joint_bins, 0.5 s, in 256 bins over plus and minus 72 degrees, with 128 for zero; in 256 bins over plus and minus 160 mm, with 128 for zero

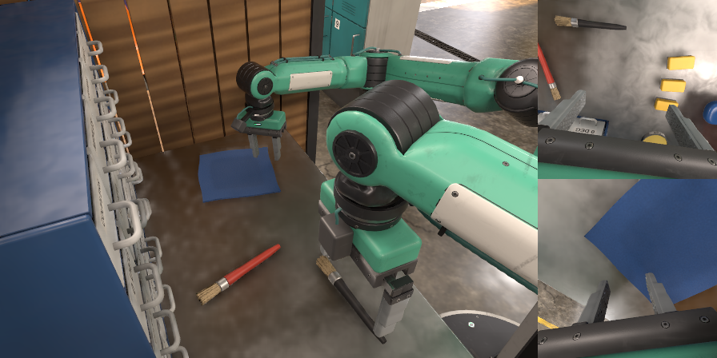R joints 36 73 -26 93 79 -106 -36, 507 -580 64, -8 3 -100, 73 -68 -8, 49. L joints 110 10 -90 75 -72 98 -114, 611 -28 283, 0 0 -100, 0 100 0, 110. Torso joints 618. Camera 796 189 673, -27 -71 -65, -93 38 -3

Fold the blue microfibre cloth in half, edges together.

176 101 96 72 110 123 61 108 128 128 128 128 128 128 128 255 128
